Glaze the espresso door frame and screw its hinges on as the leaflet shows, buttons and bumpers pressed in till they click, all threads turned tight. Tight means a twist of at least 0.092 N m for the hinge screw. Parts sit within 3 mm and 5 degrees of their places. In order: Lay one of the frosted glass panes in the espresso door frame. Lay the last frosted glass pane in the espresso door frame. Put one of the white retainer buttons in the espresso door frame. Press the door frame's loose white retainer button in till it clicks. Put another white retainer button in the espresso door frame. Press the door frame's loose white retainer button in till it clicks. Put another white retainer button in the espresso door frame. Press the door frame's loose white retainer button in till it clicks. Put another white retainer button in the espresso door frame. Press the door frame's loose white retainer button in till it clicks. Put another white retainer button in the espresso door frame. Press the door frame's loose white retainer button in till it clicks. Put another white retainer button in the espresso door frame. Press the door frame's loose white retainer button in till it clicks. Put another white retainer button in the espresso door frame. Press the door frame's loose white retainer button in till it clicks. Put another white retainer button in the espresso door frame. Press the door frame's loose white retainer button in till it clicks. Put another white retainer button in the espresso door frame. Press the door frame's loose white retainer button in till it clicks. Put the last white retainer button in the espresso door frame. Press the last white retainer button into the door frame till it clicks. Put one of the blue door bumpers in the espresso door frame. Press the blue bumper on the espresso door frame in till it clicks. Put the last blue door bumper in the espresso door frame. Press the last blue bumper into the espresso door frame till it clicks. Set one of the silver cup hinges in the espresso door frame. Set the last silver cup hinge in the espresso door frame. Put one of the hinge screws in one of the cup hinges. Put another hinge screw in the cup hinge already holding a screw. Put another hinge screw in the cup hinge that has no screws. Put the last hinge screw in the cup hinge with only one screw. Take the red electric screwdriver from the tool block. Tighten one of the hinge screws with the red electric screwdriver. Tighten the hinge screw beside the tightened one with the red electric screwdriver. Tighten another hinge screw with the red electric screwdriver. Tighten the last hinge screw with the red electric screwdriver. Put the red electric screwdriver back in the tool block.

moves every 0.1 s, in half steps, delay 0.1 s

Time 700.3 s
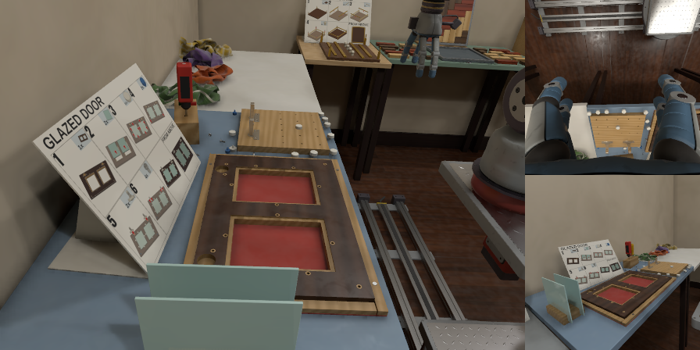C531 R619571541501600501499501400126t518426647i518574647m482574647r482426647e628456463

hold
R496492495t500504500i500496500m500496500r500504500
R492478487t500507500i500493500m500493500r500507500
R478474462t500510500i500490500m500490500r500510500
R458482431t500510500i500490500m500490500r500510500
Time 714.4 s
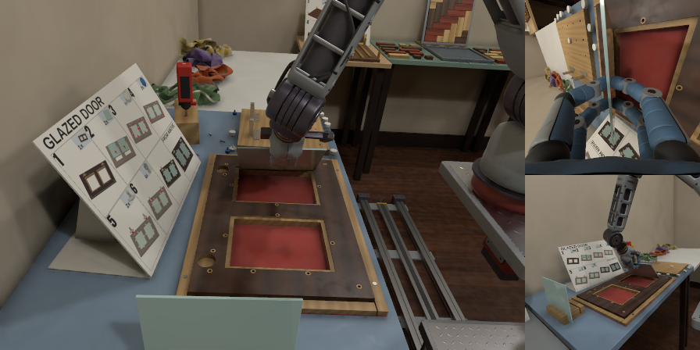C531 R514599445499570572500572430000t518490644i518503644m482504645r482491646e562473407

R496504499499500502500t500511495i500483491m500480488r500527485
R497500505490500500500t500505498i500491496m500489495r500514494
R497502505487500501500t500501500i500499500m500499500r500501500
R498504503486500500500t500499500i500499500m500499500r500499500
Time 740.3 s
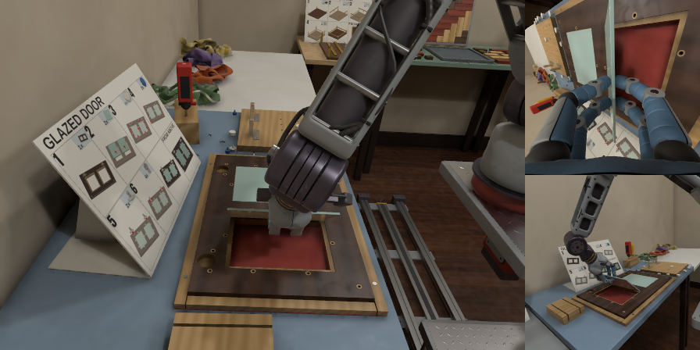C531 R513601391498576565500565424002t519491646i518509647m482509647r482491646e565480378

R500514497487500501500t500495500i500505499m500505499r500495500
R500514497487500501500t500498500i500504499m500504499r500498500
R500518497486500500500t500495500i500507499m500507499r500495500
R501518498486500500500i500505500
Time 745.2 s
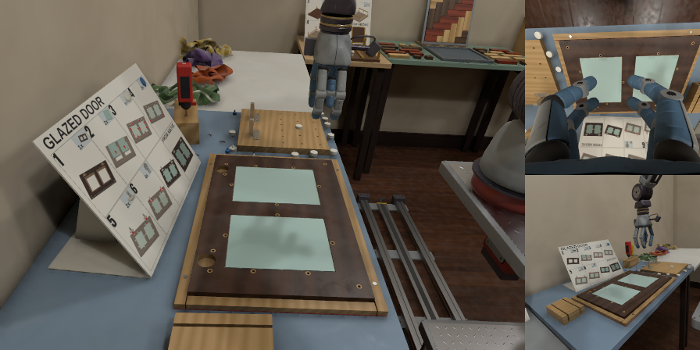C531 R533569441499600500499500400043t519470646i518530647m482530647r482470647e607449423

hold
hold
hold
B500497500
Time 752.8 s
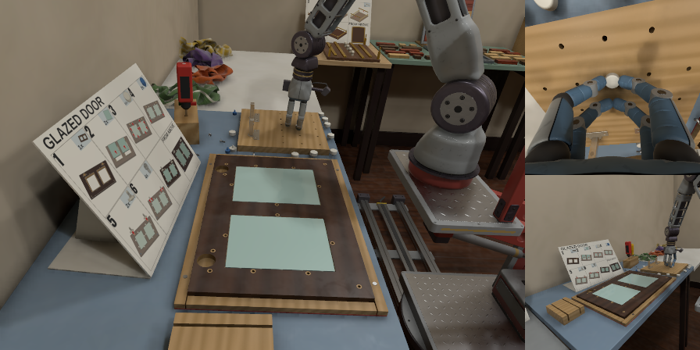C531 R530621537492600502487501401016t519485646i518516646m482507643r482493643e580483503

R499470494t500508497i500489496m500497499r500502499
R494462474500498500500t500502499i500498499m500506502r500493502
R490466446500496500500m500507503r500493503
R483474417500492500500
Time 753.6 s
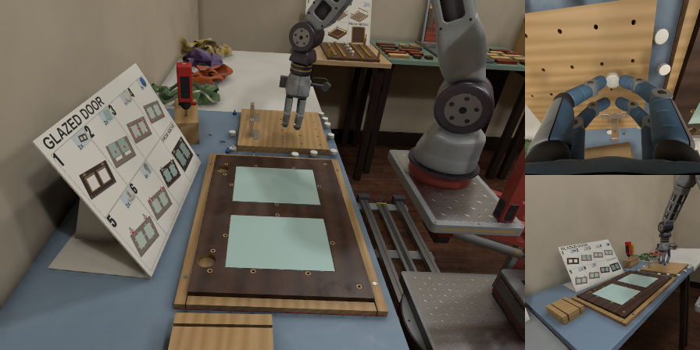C531 R525612516493600501493501400016t519485647i518517646m482510645r482490645e585477490

R477492390497490500500t500505498i500493498m500501500r500499500
R477492390498490499500t500504498i500495498m500503501r500497501
R479492392498490499500t500503499i500496499m500504501r500496501
R477494390497490500500
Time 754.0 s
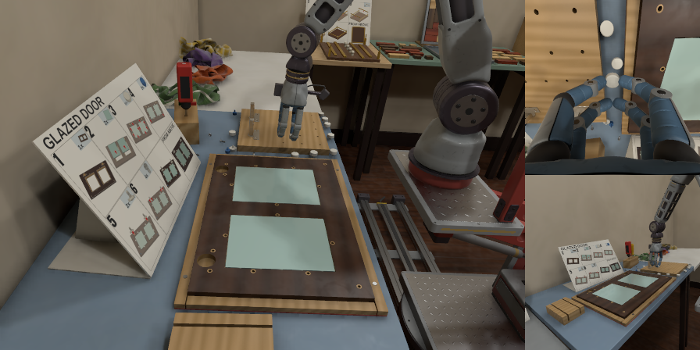C531 R520610493492600501500501400016t519484647i518517647m482508644r482492644e585476480

R479494392497490500500r500499501
R477494390499490502500t500505499i500493498m500499500r500501500
R477496390499490502500
R479498389498490499500i500494498
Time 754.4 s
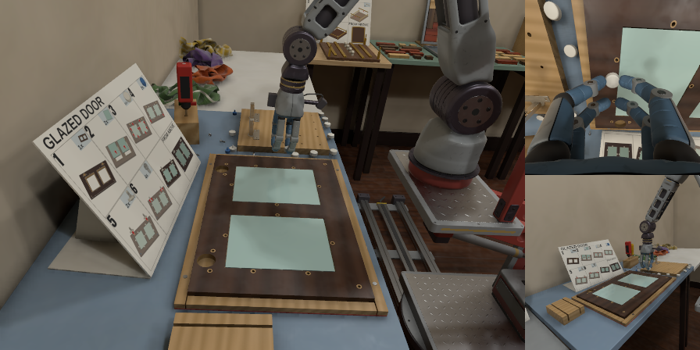C531 R516609470492600500507500400017t519484647i518517647m482511645r482489645e583476471

R477498390498490499500t500503498i500495498m500501500r500499500
R477498390497490500500t500503499i500496499m500502501
R479500392497490500500t500502499i500497499r500498501
R480504397499490502500t500503499i500496499
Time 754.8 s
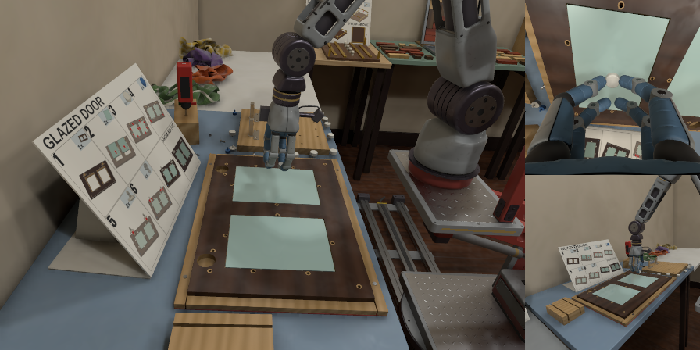C531 R511608447492600499514500401017t519484647i518517647m482511645r482490645e580478462

R482510408500492500500
R487516439i500497499m500501500r500499500
R493520468497498500500t500502499
R497514490497498500500m500501500r500499500
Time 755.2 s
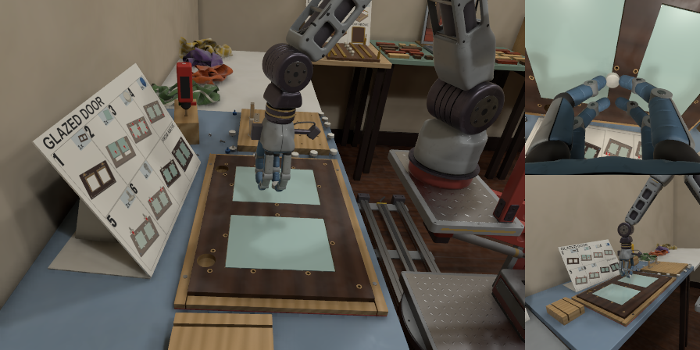C531 R507610429492600499520500402017t519484647i518517647m482512646r482488646e575481453

hold
Rt500504499i500494498m500498499r500502499
Rt500505498i500492497m500496498r500504498
R502502501t500506498i500491497m500495498r500505498
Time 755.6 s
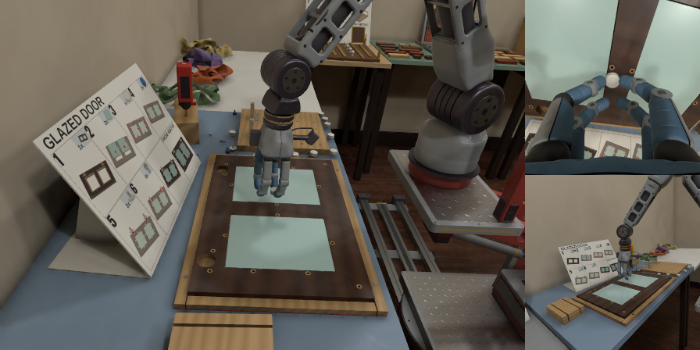C531 R507612428492600498520499402017t519484647i518517647m482512646r482488646e574482453

R506512502m500497499r500503499
R509524501m500498500r500502500
R509528501
R504524501
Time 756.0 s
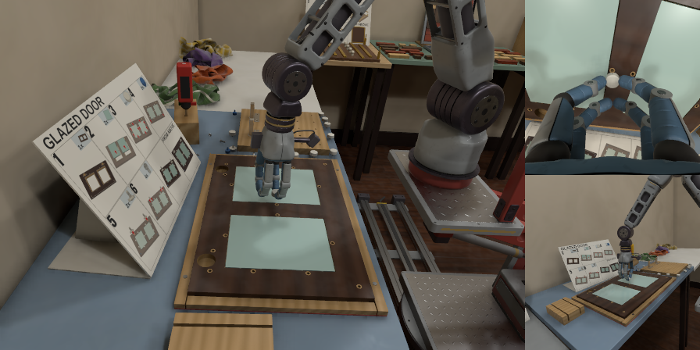C531 R508614428492600498520499402016t519485647i518516646m482508644r482492644e573483452

R502516501t500504499i500494499m500502501r500498501
R500512500i500495499m500503501r500497501
R500508500t500503499i500496499m500504501r500496501
R500506500
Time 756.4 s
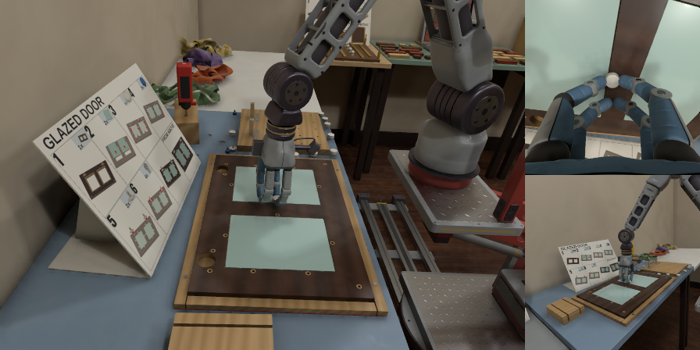C531 R508618428492600498520499402017t519484647i518517647m482509645r482491645e571484451

R500504500t500502499i500497499m500503501r500497501
R500504500
R500504500
Rt500504499i500495498m500499500r500501500
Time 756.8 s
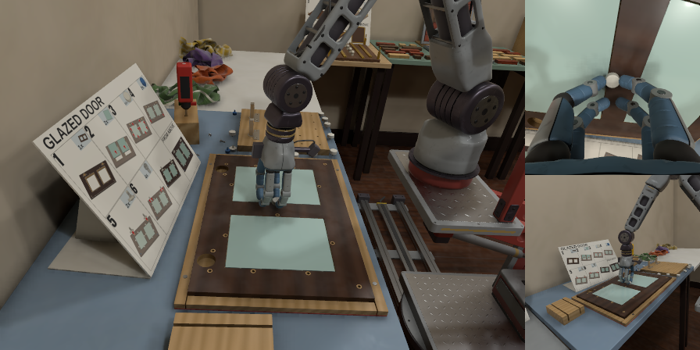C531 R508619428492600498520499402017t519484647i518517647m482512646r482488646e570485451

Ri500493498m500497499r500503499
Rt500505499
Rt500503499i500495498m500499499r500501499
Rt500501499i500499499m500501500r500499500
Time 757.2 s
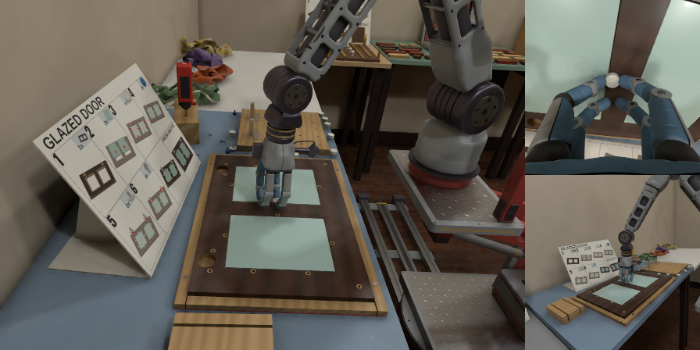C531 R508620428492600498520499402016t519484647i518516647m482511645r482489645e570485451

Rt500499500i500501500m500502501r500498501
Rm500503501r500497501
Rt500499500i500501500
Rt500499500i500501500m500503500r500497500
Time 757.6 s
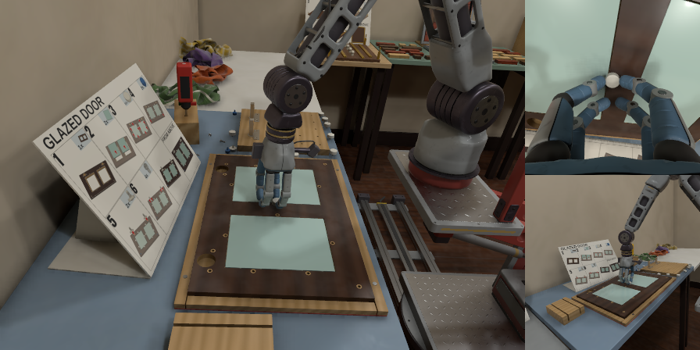C531 R508620428492600498520499402019t519483647i518518647m482512646r482488646e570485451

Rt500497500i500503500m500504500r500496500
Rt500495500i500505500m500508500r500492500
Ri500504500
Ri500502500
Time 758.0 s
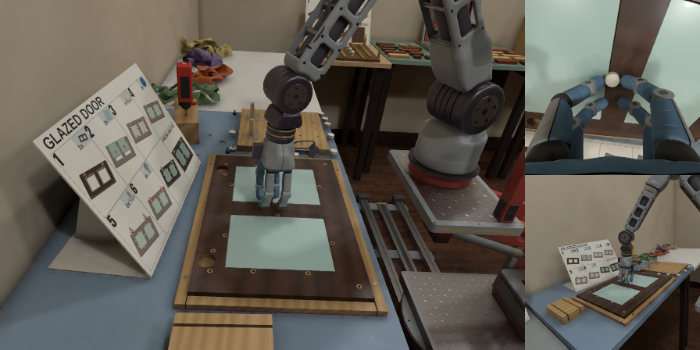C531 R508620428492600498520499402024t519480647i518520647m482516646r482484646e570485451

Rm500503501r500497501
hold
hold
Rt500500499
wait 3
R500494500
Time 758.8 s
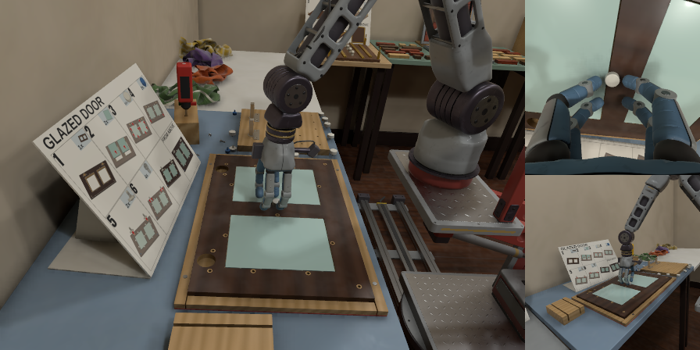C531 R508620428492600498520499402029t519478646i518522647m482522647r482478647e570485451

R500486503
R499482504
R497486510
R495492521
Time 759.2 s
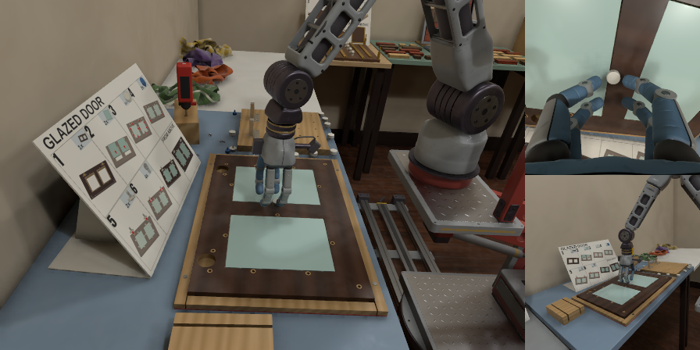C531 R508617429492600498520499402029t519478646i518522647m482522647r482478647e571484452

R495500528
R497508522
R496512512
R499516504
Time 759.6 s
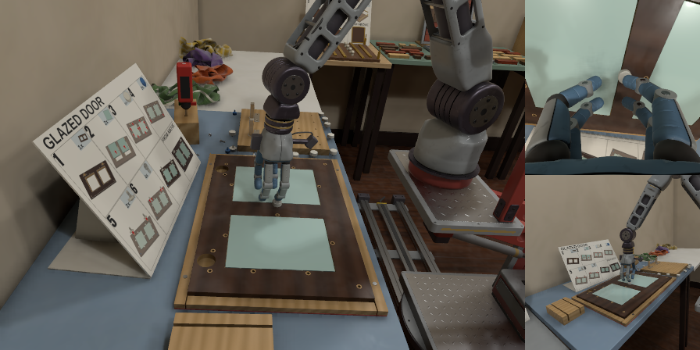C531 R507617433492600498521499402029t519478646i518522647m482522647r482478647e571483454

R499516502
R500514500
hold
hold
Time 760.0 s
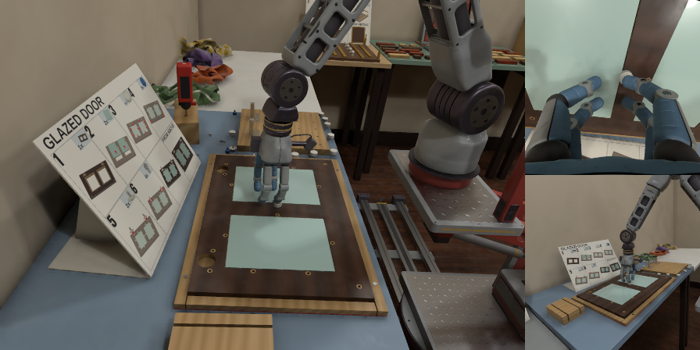C531 R507619433493600497520499402028t519478646i518522645m482522647r482478647e570484454

Ri500501502
R499508502
R499492504
R495478514t500499501i500503503m500501500r500499500
R483472547t500499500i500502501
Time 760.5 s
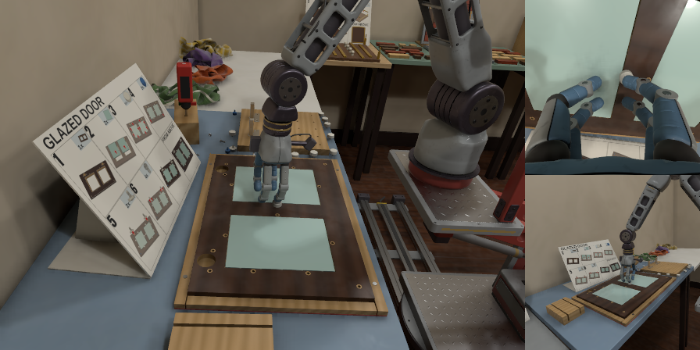C531 R507618434493600497520498402029t519478646i518522646m482522647r482478647e570484454

R471478582502498501500t500499500i500501500
R466486603
R463490606i500499499
R460492607500498500500
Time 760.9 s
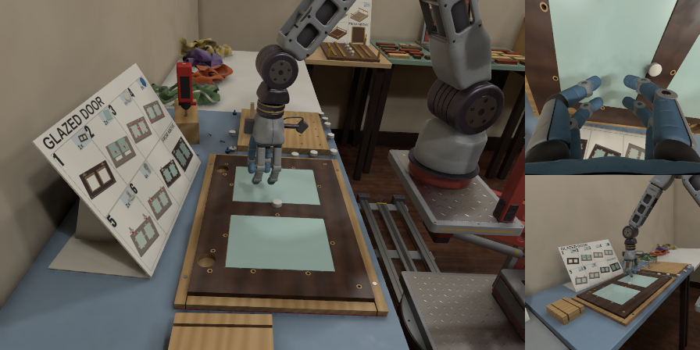C531 R502614448492600498521499402032t519476646i518524647m482523647r482477647e571482462

R463494606
R463496606502498501500
R463498606
R462498608502498501500
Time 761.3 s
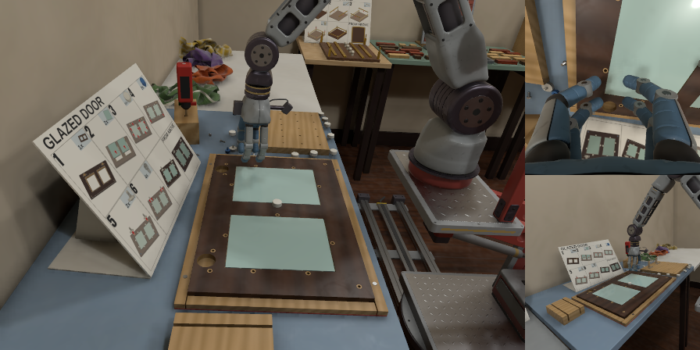C531 R495612470492600497522499403031t519476646i518523647m482523647r482477647e567484472

R462498608
R462500608
R463502606503498500500
R463504606
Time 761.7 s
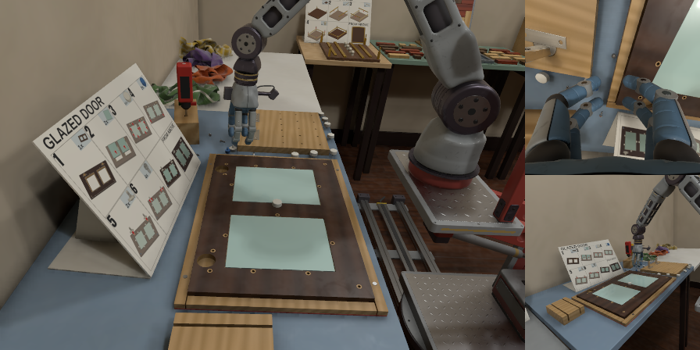C531 R487612493492600498523500403031t519476646i518523647m482523647r482477647e563488482

R462506605502498501500
R464508602
R468514590500498500500
R479520561
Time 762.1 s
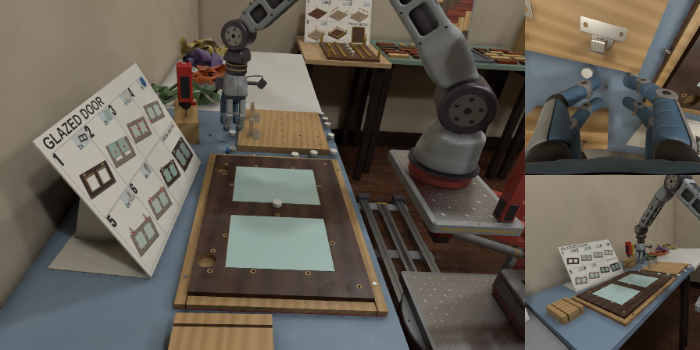C531 R480613515492600498525500403031t519476646i518523647m482523647r482477647e557494493

R491522530
R499514509502500501500
R499506502
hold
